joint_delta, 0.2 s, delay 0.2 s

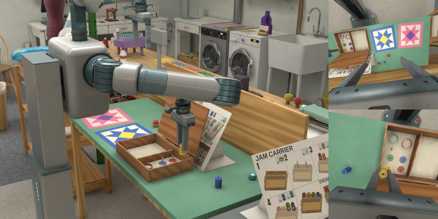R joints 84 41 -108 129 -108 76 -90, 440 -173 128, -1 0 -100, 0 100 0, 28. L joints 136 55 -112 110 120 -97 52, 498 325 510, 0 0 -100, 0 100 0, 128. Torso joints 807. Base. Camera -477 -1597 913, 47 81 -34, 87 -50 0

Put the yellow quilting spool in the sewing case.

R461448496446469486511495 L500500500501500500501500 B500500500
